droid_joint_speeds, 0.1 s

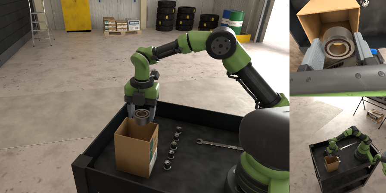R joints -12 40 75 -22 77 63, 369 76 1089, -1 0 -100, -96 -29 1, 56. Camera 88 532 1445, 45 -75 -48, -85 -52 2

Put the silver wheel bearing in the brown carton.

[-0.05, 0.14, -0.04, 0.04, -0.13, 0.18, 0.52]
